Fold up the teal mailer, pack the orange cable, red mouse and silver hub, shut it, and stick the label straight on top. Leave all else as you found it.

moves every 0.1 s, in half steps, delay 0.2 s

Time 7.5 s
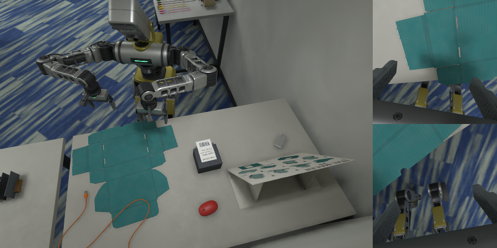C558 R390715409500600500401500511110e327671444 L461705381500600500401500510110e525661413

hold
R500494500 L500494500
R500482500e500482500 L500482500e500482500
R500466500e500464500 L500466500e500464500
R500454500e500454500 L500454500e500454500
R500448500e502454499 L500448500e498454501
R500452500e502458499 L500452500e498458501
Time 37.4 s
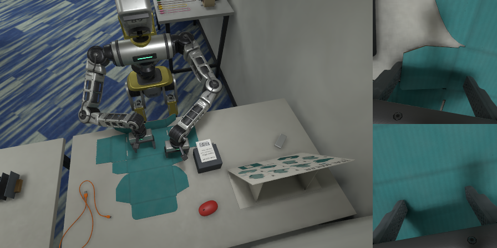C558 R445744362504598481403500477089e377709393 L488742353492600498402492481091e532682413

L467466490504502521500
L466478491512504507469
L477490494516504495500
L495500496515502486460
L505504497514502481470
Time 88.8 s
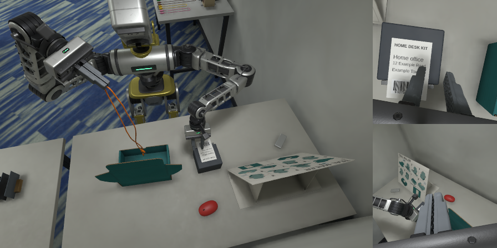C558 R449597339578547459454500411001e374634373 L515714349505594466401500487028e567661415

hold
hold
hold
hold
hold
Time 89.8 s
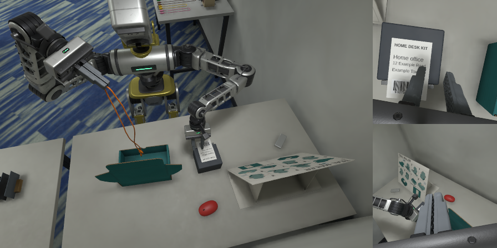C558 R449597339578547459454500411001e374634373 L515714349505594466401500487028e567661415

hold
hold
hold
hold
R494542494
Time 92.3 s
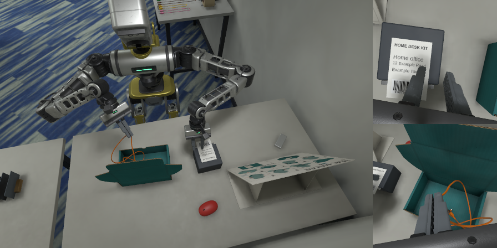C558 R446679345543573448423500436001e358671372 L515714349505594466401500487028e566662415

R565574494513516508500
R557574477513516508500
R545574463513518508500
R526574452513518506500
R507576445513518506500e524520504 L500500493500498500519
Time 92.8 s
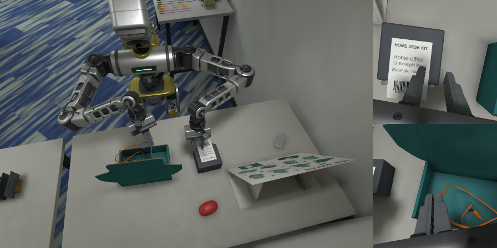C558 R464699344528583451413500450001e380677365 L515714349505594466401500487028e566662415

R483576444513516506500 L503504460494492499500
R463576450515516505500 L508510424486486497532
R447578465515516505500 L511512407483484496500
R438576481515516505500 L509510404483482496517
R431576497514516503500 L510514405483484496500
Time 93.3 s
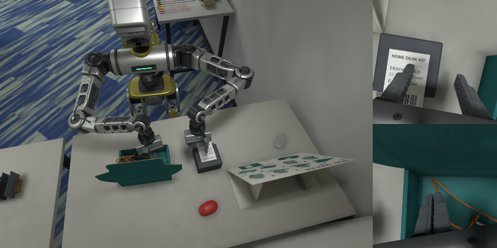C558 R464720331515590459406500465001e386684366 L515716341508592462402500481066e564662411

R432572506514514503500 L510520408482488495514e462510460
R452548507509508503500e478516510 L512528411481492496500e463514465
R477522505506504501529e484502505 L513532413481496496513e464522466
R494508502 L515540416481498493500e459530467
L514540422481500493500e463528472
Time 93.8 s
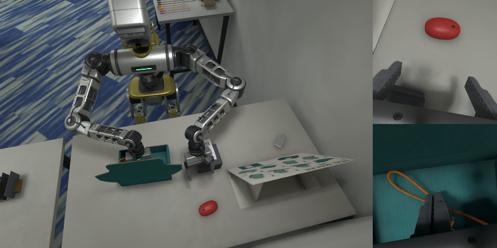C558 R448738329507595469403500477001e376691370 L518721316517585450405500469097e554665399

L507526452488500496500e475522483
R500498500 L504508483e492508495
hold
hold
hold
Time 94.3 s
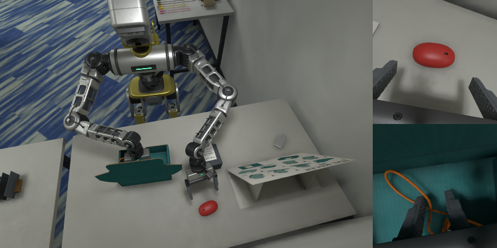C558 R447739329507595470403500478030e375691371 L521728300520578441405500468110e546671394

hold
hold
hold
hold
L499498503
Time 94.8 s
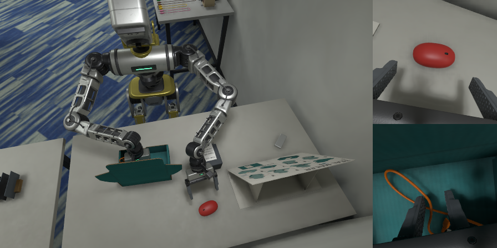C558 R447739330507595470403500478030e375691371 L521728300520578440405500468110e546671394

hold
hold
hold
R499458503 L512516471
R497418507 L522532443
R486412504 L522540438
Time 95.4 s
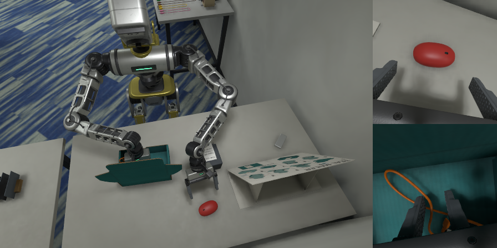C558 R447739330507595470403500478030e375691371 L521728300520578440405500468110e547671394

R470428505503502501500 L518540448
R446448504504502502500 L512542466
R427466502506504501500 L505542485
R412482500507504500500e430480524 L500532496
R405490500508504502500e427484531 L499520498500500500496
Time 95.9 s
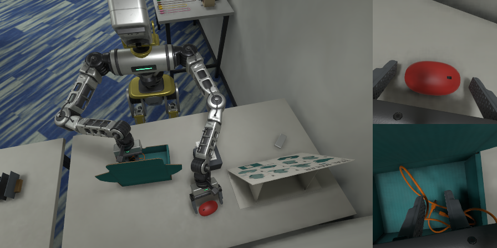C558 R438719331506596471402500479030e370683370 L526739287520578441405500468110e534678388

R400492500508504502500 L502510499
R402492499508504502500 L502504499500500500496
R402490499507504503500
R400490500507506503500 L498500501500500500496
R400492500508506502500
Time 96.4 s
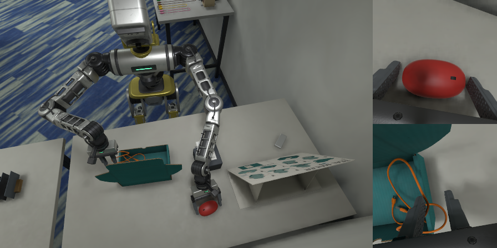C558 R412716331504597478402501483030e351680378 L526743287520578441405500468102e532681387

R409492499508504502500 L500500500500500500496
R442494499
L500500500500500500496
hold
L500500500500500500496
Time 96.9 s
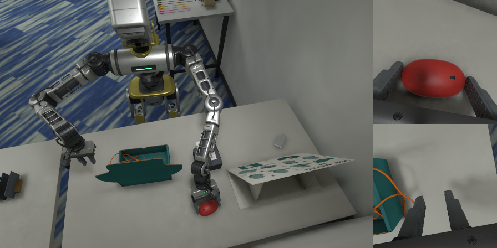C558 R391714331503598483401500486030e339677388 L526743287520578441405500468091e532681387

hold
L500500500500500500496
L500500500500500500505
hold
hold
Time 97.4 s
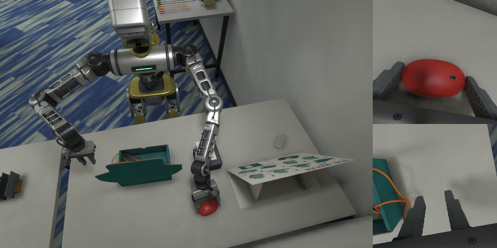C558 R391714331502598483401500486030e339677388 L526743287520578441405500468091e532681387

hold
hold
hold
hold
R514506536500508500500
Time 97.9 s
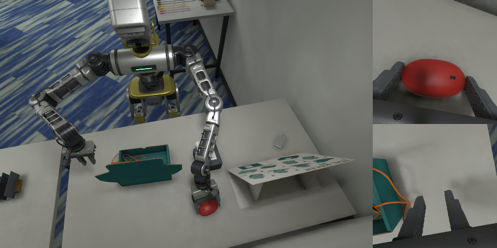C558 R391714331502598483401500486030e339677388 L526743287520578441405500468091e532681387

R528514572500516500504
R535518587500520500500e486498516
R539520582500520500503e494502509
R544526576500522500500
R548530571502524499500
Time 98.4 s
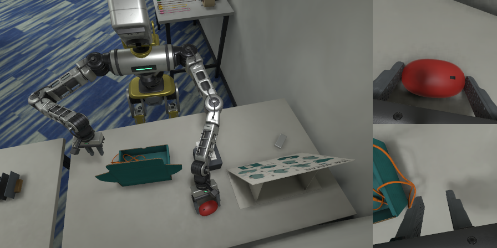C558 R397717345500598482400500497035e337677391 L526743287520578441405500468091e532681387

R552536566502528499500
R552536559500526500500
R534524535500516500500
R512508511
R501500502502502499500
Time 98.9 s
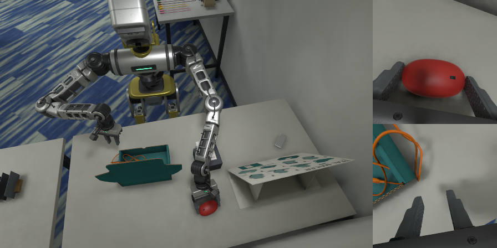C558 R410725363496598483402500519035e342683387 L526743287520578441405500468091e532681387

hold
hold
R492500462500506496500
R487502428501510490500
R488510422500510488500
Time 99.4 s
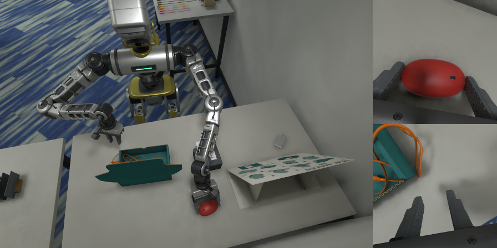C558 R411726363497599483402500522035e343684386 L526743287520578441405500468091e532681387

R491520434499510491500
R497536454498506494500
R503550472
R505554485
R503546491
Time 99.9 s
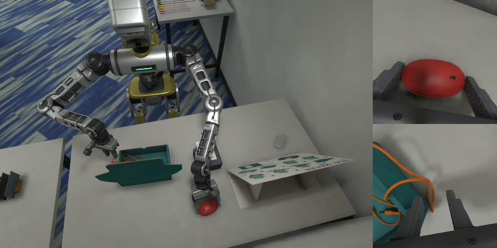C558 R408732346503599483405508529035e343685387 L526743287520578441405500468091e532681387

R502534496
R502520499
R500510500
R500502500
hold
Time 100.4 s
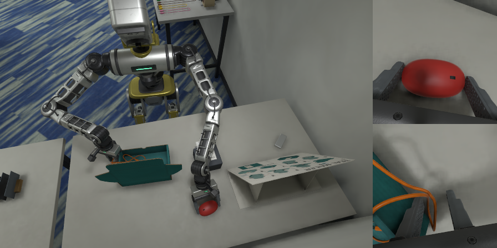C558 R409741344503598483405508529035e344690388 L526743287520578441405500468091e532681387

R500498500500500500465
hold
hold
hold
hold
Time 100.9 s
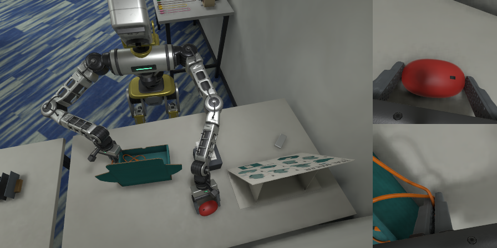C558 R409741344503598483405508529003e344690388 L526743287520578441405500468091e532681387

hold
hold
hold
hold
R499458498499500503500e498476489
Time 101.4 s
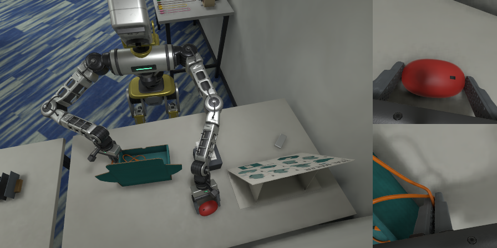C558 R409741344503598483405508529003e344690388 L526743287520578441405500468091e532681387

R499416498
R505400497500500504500
R511404495500502504500
R525408491500502504500
R536410489500502504500e543456456
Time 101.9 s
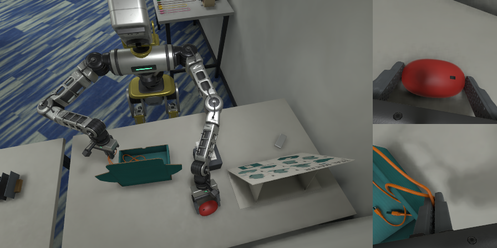C558 R409724343501598482405506529003e345684385 L526743287520578441405500468091e532681387

R549412487e546432453
R558414486502502503500e554416455
R563416483502504503500e560406461 Le499496498
R565422482499504503500e563404471 L500496500
R562440486501504502500e562416481 L500466500
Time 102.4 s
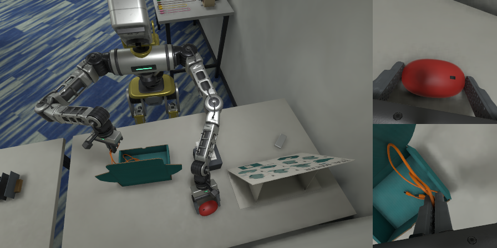C558 R420702340497599483405503531003e356669373 L526743287520578441405500468091e532681387

R561460487e556436487 L501434502
R556494487502504499500e553470487 L500420507
R553524487504504500500e552500485 L497424514
R550558489506504498500e547524484 L494436528
R549580492507502496500 L493446548503502501500
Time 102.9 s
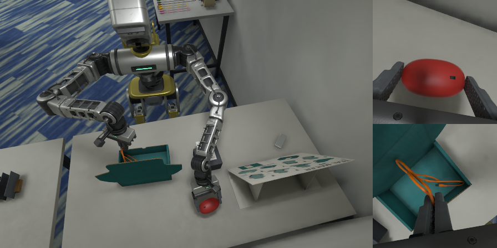C558 R438690336495599486406500535003e373650368 L526730288520578441405500468091e536674388

R547590496508502495500 L490458569504504502500
R547590496508504495500 L487468582504506502500
R545588499509504496500 L485478591506506501500e558478546
R544584502509504496500 L484482594507506500500e552478547
R544580505508504495500 L484486596508506502500e548486548
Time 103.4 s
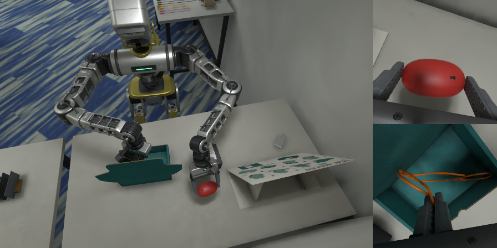C558 R451712334497600494408500538003e384660364 L523717305518579441404500471091e550667396

R541578509510502493500 L484490596507506503500e543486548
R535572510511502495500 L484494596507506503500
R528564510509502496500 L482498597508508502500
R521558510507500496500 L483500599508508502500
R515550512507500496500 L485502591507508500500
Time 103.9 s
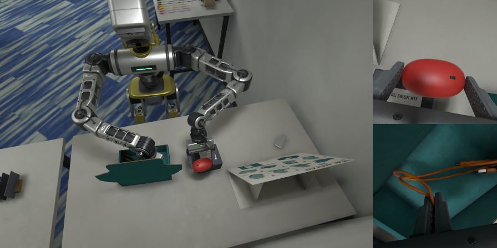C558 R461732336501600503409500541003e395673364 L519714328513582445403500476091e563662409

R508530509 L491502556
L496502519503502501500
hold
hold
hold
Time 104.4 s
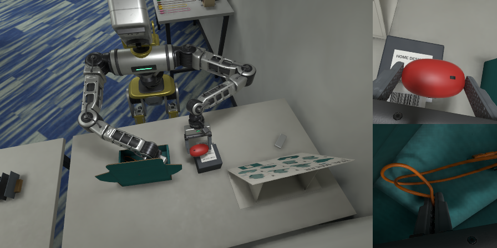C558 R465742338503600508409500541003e398679365 L516714346510585448402500481091e568663418

hold
hold
hold
hold
hold
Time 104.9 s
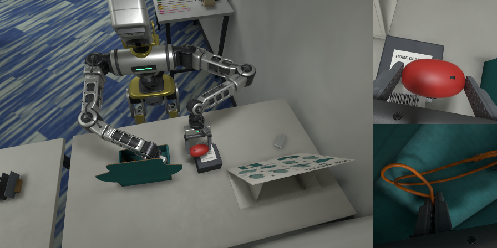C558 R465742338503600508409500541003e398679365 L516714346510585448402500481091e568663417

R500500500500500500511
hold
hold
hold
R500500500500500500514
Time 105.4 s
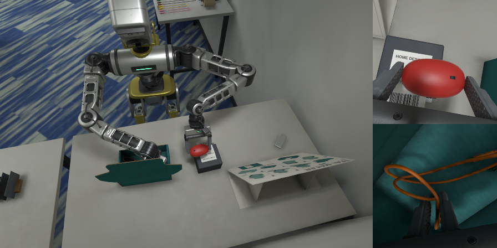C558 R465742338503600508409500541014e398679365 L516714346510585448402500481091e568663417

hold
hold
hold
R498490501
R499462503498500501500
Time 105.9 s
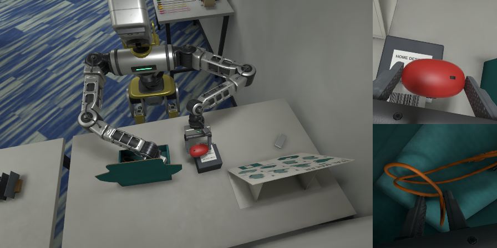C558 R465742338503600508409500541028e398679365 L516714346510585448402500481091e568663417

R498436504494500502500
R497422509491496504500
R493416514487494506500
R488408518484490508500
R486416516485490507500
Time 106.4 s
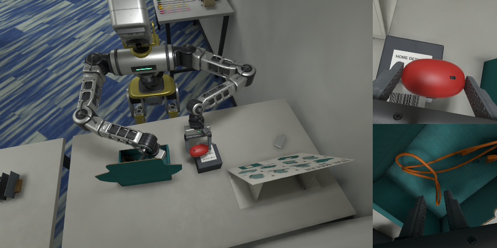C558 R464728340501600502408500539028e396673364 L516714346510585448402500481091e568663417

R492454510491494504500
hold
hold
hold
R462500493500492500500e461494502 L459500491498502501500
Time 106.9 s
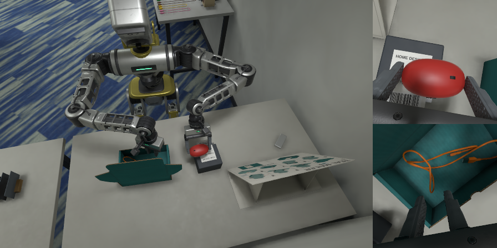C558 R462714342498600493406500534028e393664364 L516714346510585448402500481091e568663417

R423500488498486501500e427496505 L416500481
R404500484497482499500e409498511 L395500475499504498500
R405502485496482500500e413500516 L399500477499504498500
R408500486496482500500e416502521 L402500478497504499500
R406500484496482500500e418500527 L401502476498504501500
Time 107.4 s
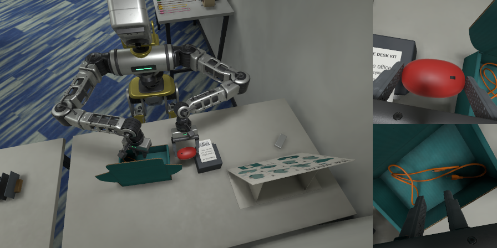C558 R446714340499600491403501524028e380664365 L499714342509585447401500483091e560662406

R406500484498482501500 L402506473498504501500
R406500484497480502500 L406510468e413502447
R409500485496480500500 L411516465e413506454
R408500486496482500500 L418522465e422512465
R408500486496482500500 L435536470500502500500
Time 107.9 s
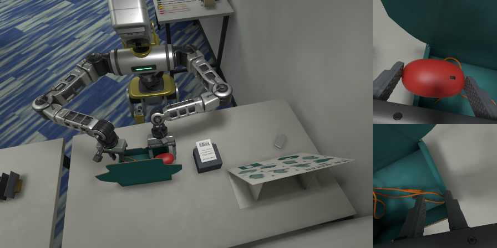C558 R421714336500599487400501506028e358664372 L473716334508584446401500486091e539663388

R406498484497482502500 L453550476
R409500485497482502500 L473566484
R415500486497484499500 L489574490
R447500492498490501500 L498568494
L501554497e491526501
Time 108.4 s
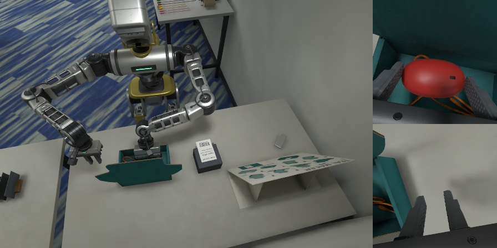C558 R396714331502599483401500489028e340665385 L459729327508584446401500486091e522670382

L500538500e493512500
R500500500500500500500 L501524502500500500513
hold
hold
R502500499
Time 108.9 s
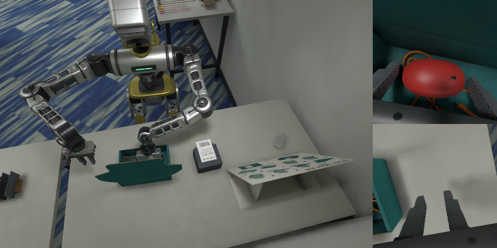C558 R391714331502598483401500486028e337665389 L459741327507584446401500486104e520676382

hold
hold
hold
hold
hold
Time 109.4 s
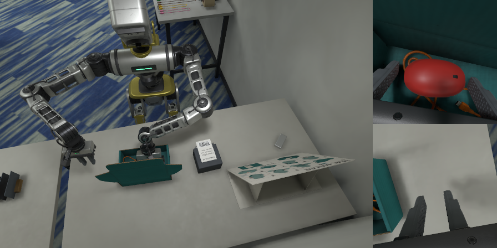C558 R391714331502598483401500486028e337665389 L459740327508584446401500486104e520676382

hold
hold
hold
hold
hold
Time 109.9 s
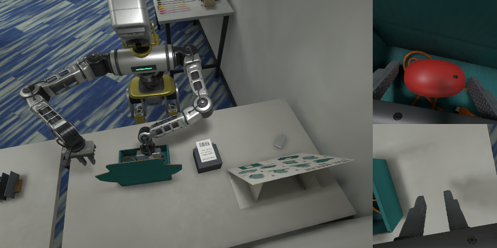C558 R391714331502598483401500486028e337665389 L459740327508584446401500486104e520676382

hold
hold
hold
hold
hold
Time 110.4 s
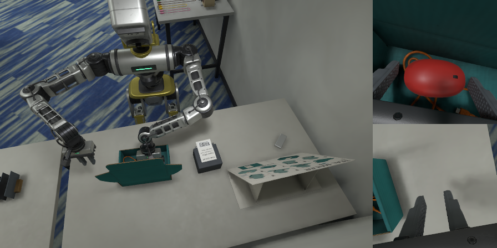C558 R391714331502598483401500486028e337665389 L459740327508584446401500486104e520676382

hold
hold
hold
hold
hold
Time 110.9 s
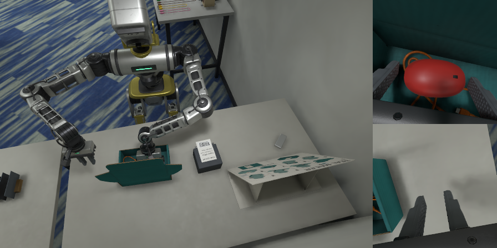C558 R391714331502598483401500486028e337665389 L459740327508584446401500486104e520676382

hold
hold
hold
hold
L500458500503500501500
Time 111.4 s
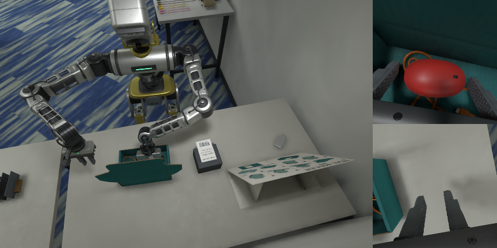C558 R391714331502598483401500486028e337665389 L459740327508584446401500486104e520676382

L502416503
L513404508506498501500
L527420516507496500500e529450505
L550440525507494500500
L568460535508494502500
